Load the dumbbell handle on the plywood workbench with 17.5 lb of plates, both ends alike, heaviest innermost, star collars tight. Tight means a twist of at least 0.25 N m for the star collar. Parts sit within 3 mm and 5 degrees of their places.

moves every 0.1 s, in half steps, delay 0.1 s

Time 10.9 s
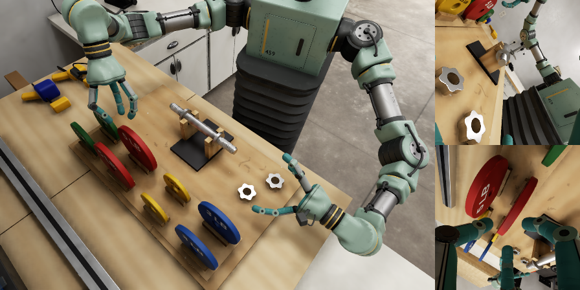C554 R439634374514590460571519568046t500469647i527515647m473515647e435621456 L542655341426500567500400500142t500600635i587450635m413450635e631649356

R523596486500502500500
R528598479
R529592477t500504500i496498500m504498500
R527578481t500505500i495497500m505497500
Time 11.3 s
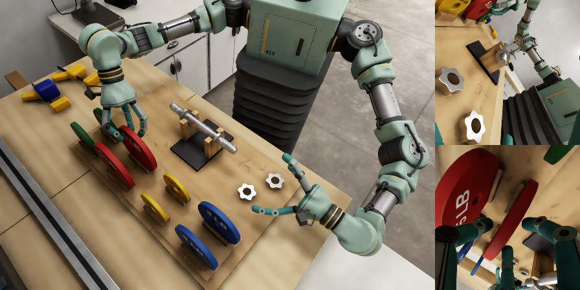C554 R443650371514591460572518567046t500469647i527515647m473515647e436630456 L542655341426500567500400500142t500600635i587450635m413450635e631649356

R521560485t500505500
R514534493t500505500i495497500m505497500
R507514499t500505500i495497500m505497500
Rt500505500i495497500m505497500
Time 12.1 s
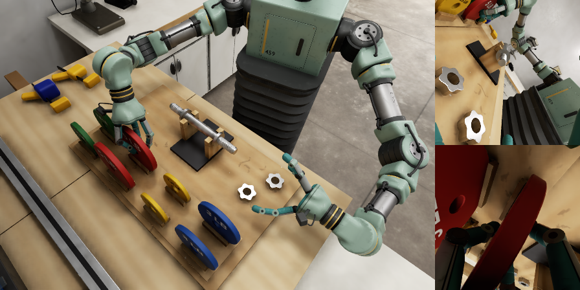C554 R446660369514590460572519567020t500481647i516509647m484509647e438639455 L542655341426500567500400500142t500600635i587450635m413450635e631649356

Ri494497499m506497499
Ri494496499m506496499
Ri494496499m506496499
Ri495496499m505496499
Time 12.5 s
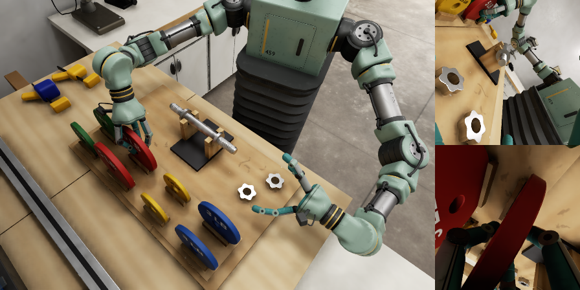C554 R446660369514591460572518567013t500480647i510507647m490507647e438639455 L542655341426500567500400500142t500600635i587450635m413450635e631649356

Ri495496499m505496499
Rt500501499i495496499m505496499
Rt500511495i488491492m512491492
R500498500t500521489i477485481m523485481
Rt500529483i469480469m531480469
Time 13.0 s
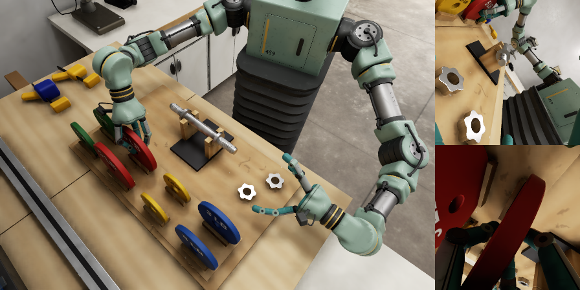C554 R446660369515591460572518567007t500481646i506506647m494506647e438639455 L542655341426500567500400500142t500600635i587450635m413450635e631649356

Rt500527484i470480470m531481470
R498492499i470480471
R498468499
R501442496497500507500t500523486
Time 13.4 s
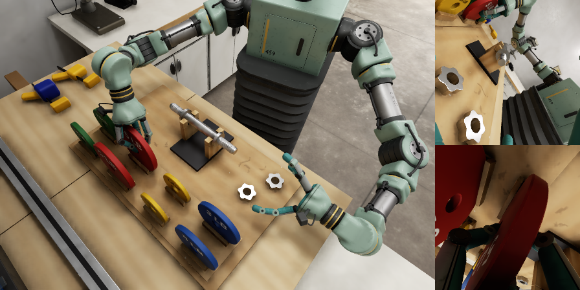C554 R447660369516591461572516568005t500486645i506506647m494506647e438638455 L543655341426500567500400500142t500600635i587450635m413450635e631649356

R517424496496490516500i477487478
R540410497494478526500i477487479m526476473 L504496506500500500500
R561406503494470532500t500522486i481489482m522476475 L509494510
R573422501495468535500
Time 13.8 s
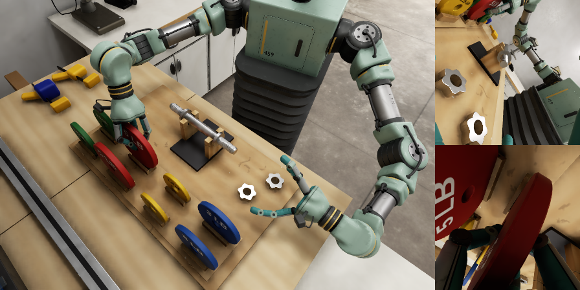C554 R448654367512592462567520571002t500487644i497497640m503510643e438632453 L541656340426500567500400500142t500600635i587450635m413450635e631649356

R574440499495468535500i480489481
R571458494497468535500e513450467
R568462491497468533500e513448468
R566462492497468533500e516452465
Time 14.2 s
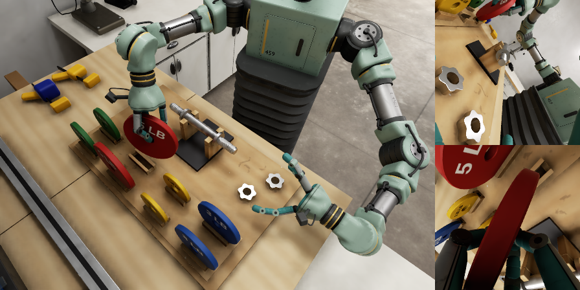C554 R460645367501592461546534582002t500487644i497498640m503510644e439624448 L543655341426500567500400500142t500600635i587450635m413450635e632649356

R571462494497468533500e521452463
R574462497497468533500e523444464
R577464496497468535500t500522486e525440465
R579466497497468533500e532446459
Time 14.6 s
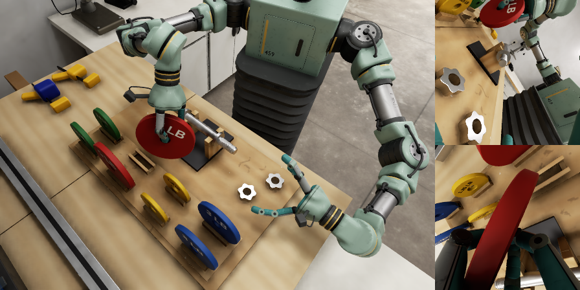C554 R471642364490591460522542588002t500488644i497498640m503510644e442616443 L542655341426500567500400500142t500600635i587450635m413450635e632649356

R580468493497468533500e536440458
R580470493497468533500e541436458
R582474494497468533500e545436458
R584476495497468533500e552434456
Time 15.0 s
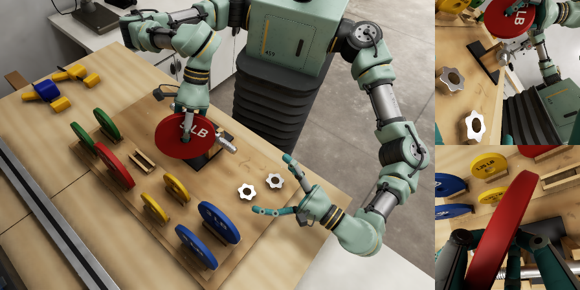C554 R485640362480588456495544590002t500488644i496498639m503511644e448606436 L542655341426500567500400500142t500600635i587450635m413450635e632649356

R588478495496468533500e557440454
R590480495496468533500i481488482e564444453
R593482494496468533500e571444453
R591484493497468533500e576444455
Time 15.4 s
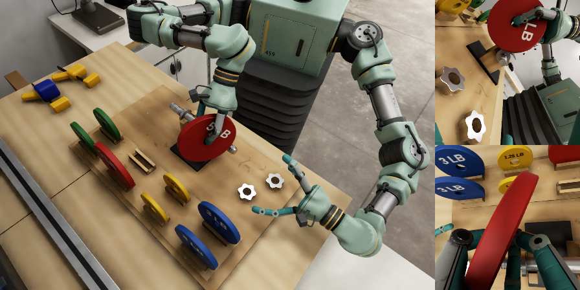C554 R499639360473582450469542586002t500488644i496498639m503511644e457596428 L542655341426500567500400500142t500600635i587450635m413450635e632649356

R586488496497470533500e579446458
R579496497497468533500i484489484e579448465
R569510500498468532500e571464468
R556520499498468532500e564470474
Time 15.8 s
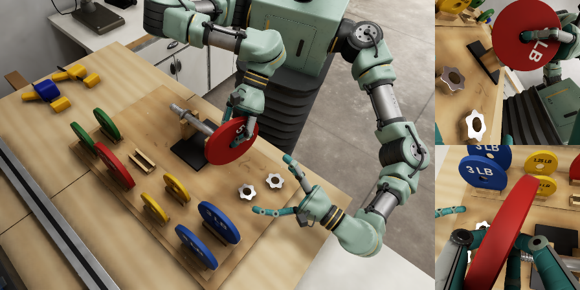C554 R515639358466575444446533577003t500489644i493498638m503510644e471587420 L543655341426500567500400500142t500600635i587450635m413450635e632649356

R544536503498468532500e562482475
R535544503498470532500e561482477
R528544505497472529500e558486480
R522536504497476525500e546494482
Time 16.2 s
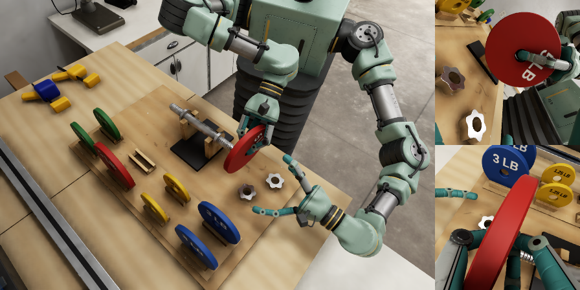C554 R523647357464568436426521564004t500488644i493498638m504510643e483582416 L543655341426500567500400500142t500600635i587450635m413450635e632649356

R514518508498484514500e528500490
Re509504495
hold
R499486508498500499500
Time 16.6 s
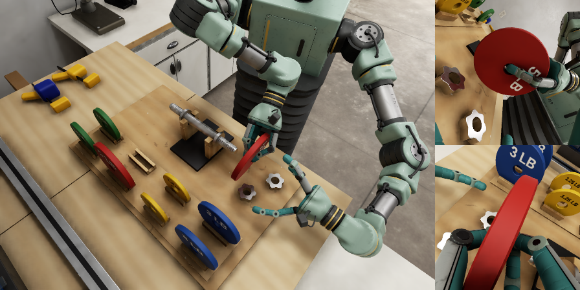C554 R527653356464563432417512555004t500488644i492498637m503510643e489581413 L543655341426500567500400500142t500600635i587450635m413450635e632649356

hold
hold
R503488508494504493500e499496502 L483496526503498503500
R503488510488506487500e500492504 L465496544504496506500
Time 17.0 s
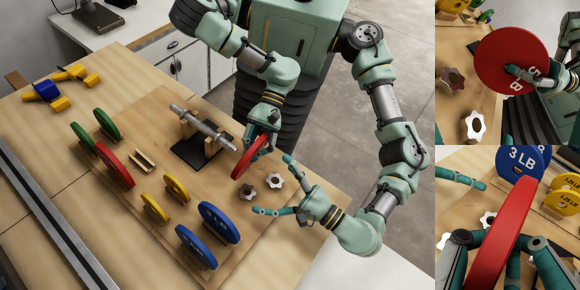C554 R526653356464563431417513555004t500488644i492498637m503510643e489581413 L542655341426500567500400500142t500600635i587450635m413450635e631649356

Re500492504 L448498565508496507500
L442496569508496507500
R499486508 L443496568506498507500
R500486506498500499500 L448492555t500496503i496502503m504502503
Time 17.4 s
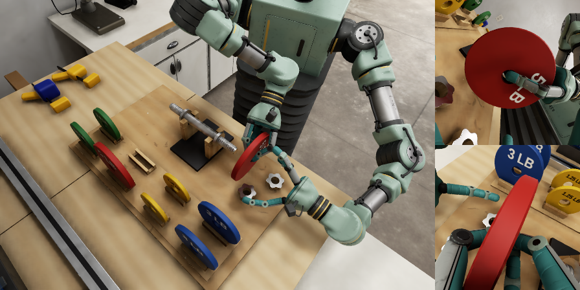C554 R527654356466562429420520556004t500488644i492498637m503510643e489580414 L535656349425495566504400496142t500600635i587450635m413450635e632654359

L465494538t500495504i495503504m505503504
L480494522
Lt500496503i496502503m504502503
Lt500496503i497502503m503502503
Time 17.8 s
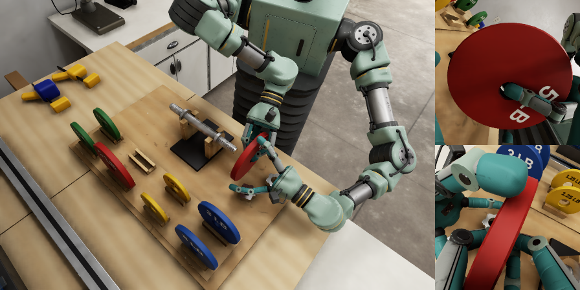C554 R526653356466562429420520556004t500488644i492498637m503510643e489580414 L528655356425492565506400495142t500595638i583452638m417452638e630658360

Lt500496503i497502503m503502503
L500496506t500496503i497502503m503502503
Lt500496502i495503503m505503503
Lt500501499i495503503m505503503
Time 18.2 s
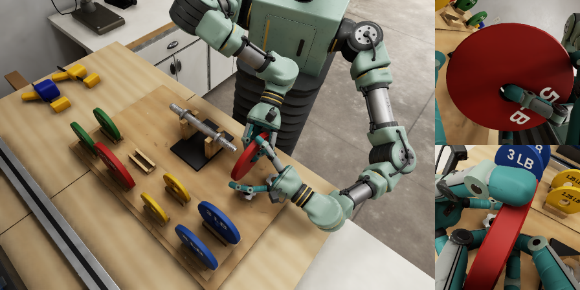C554 R526654356466562429420520556004t500488644i492498637m503510643e489580414 L528655356425492565506400495142t500592641i579454641m421454641e629658360

Lt500501499i495503503m505503503
hold
Li501499499m503501502
R500494504t500516490i489492489m519484482 Lt500494503i494503503m505503503
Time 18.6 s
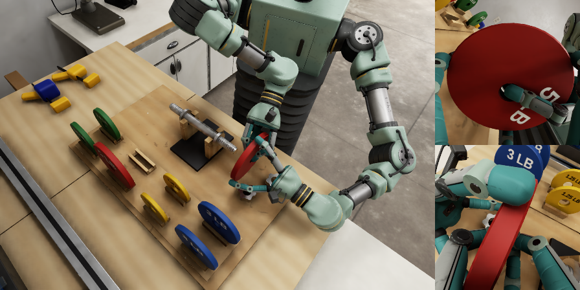C554 R526654356466562429420520556004t500488644i492498637m503510643e489580414 L527655356424492565506400495142t500592640i575457644m425457644e629658360

R500498504t500506497i496497497m506493495 Lt500483507i478512507m521512507
R500500506t500499500i501500500m499500500 Lt500472509i462522508m537521507
Rt500498500i502501500m498501500 Lt500471508i457526507m542525506
Rt500497499i504501500m498500500 Li457527507
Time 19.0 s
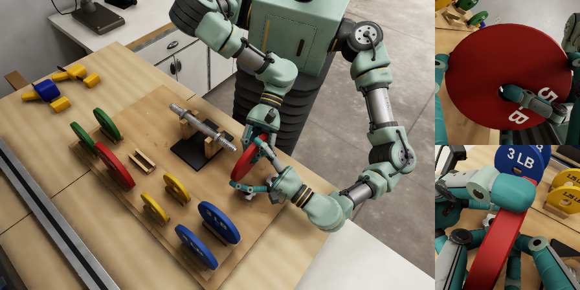C554 R526654356466561429420520556007t500486645i492500638m502513644e489581414 L528656355424493565505400495142t500587643i574456644m428457645e629658360

Rt500497499i506500500m498499499 Lm541526506
Rt500486501i525510507m485505501 Li459527507m540526506
Rt500477501i537514508m477503501 Lt500475506i459528507
Rt500478501i544516508m479502501
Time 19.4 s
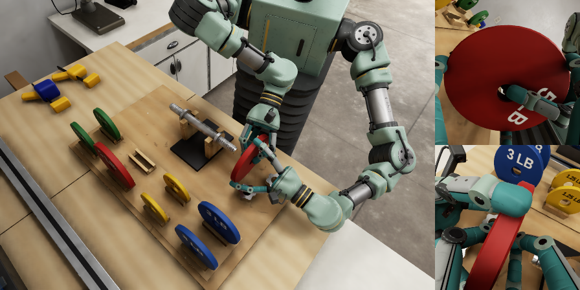C554 R526654356466561428420521556017t500477645i498507639m494519645e489580414 L528657355424493565505400495142t500584644i573454643m428455644e630658360

Rt500492501i540513504m485498501 Lt500474506i459528508m540527507
R502500512t500504501i513504502m492498501
R514484523t500508500i496498501
R532464539t500505500i489495501m496498501
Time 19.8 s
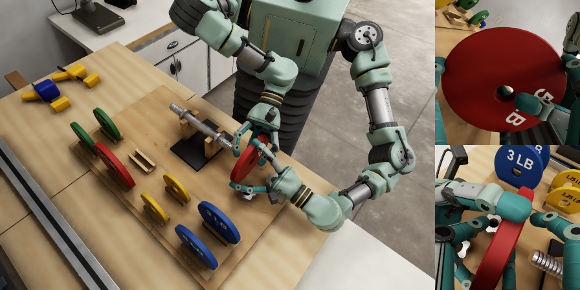C554 R526654356466561429420521556055t500465647i538520646m476517646e489580414 L528657356424493565505400495142t500581645i573451642m428452643e629658360

R548444552m496498500
R557434562m497497500
R558428564
R553424567502500501500i499500500 L497486507
